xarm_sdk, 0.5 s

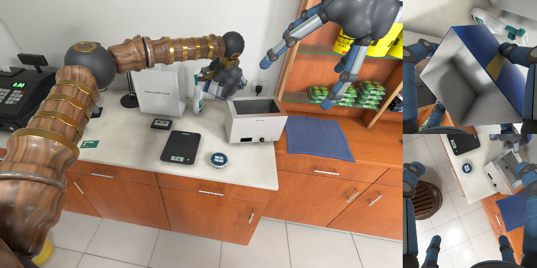R 607 -148 569, 24 30 -92, 43 -89 -17, 195, tips 0 -110 179, 109 0 179, 0 109 179, -109 0 179. L 952 66 309, 58 11 -80, 6 98 17, 135, tips 0 79 179, 77 1 179, 0 -75 179, -77 1 179. Camera 120 13 777, 71 13 -69, 18 -98 0
right.set_servo_cartesian([607.2, -147.9, 568.9, -169.4, -19.9, 22.1])
right.set_gripper_position(850)
right.move_thumb(0.0, -109.6, 178.9)
right.move_index(109.4, 0.0, 179.0)
right.move_middle(0.0, 109.4, 179.0)
right.move_ring(-109.4, 0.0, 179.0)
left.set_servo_cartesian([952.1, 66.0, 309.2, 167.8, 34.6, 169.4])
left.set_gripper_position(588)
left.move_thumb(0.0, 79.3, 179.0)
left.move_index(76.6, 0.8, 178.6)
left.move_middle(0.2, -75.5, 178.8)
left.move_ring(-77.3, 0.6, 179.0)

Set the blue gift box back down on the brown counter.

right.set_servo_cartesian([607.2, -147.4, 568.8, -169.5, -19.9, 22.1])
left.set_servo_cartesian([904.8, 160.1, 300.7, 182.9, 32.2, 195.9])
left.set_gripper_position(524)
left.move_thumb(0.0, 66.3, 178.7)
left.move_index(55.5, -0.2, 177.5)
left.move_middle(1.5, -55.6, 177.6)
left.move_ring(-57.4, 1.3, 177.0)
